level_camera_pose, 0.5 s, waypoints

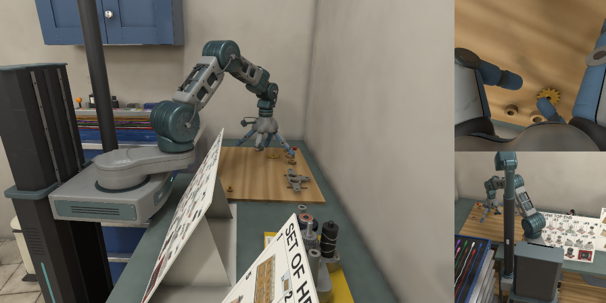R 158 429 1116, 0 100 -1, 47 1 88, 35, tips 0 -27 128, 124 0 138, 0 27 127, -124 0 138. Base. Camera 1292, 0 36 93, 100 0 0
R539607529500600499547501588035t500500500i500500500m500500500r500500500 B500500500

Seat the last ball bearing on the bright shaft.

R538614564500600500541500591035t500499501r500500499
